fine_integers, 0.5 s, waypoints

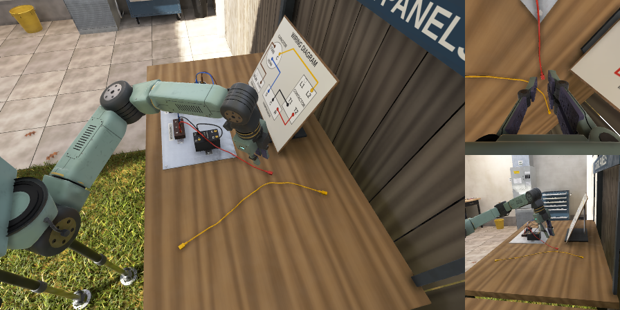R 794 5 944, 30 3 -95, 82 50 27, 19. Base. Camera 541 -371 1522, 25 57 -79, 91 -41 -1
79405,507,94430,14399,24952,2547,1949,0,0,0

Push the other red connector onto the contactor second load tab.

80710,-1023,93840,13484,25509,1752,1950,-3,8,1
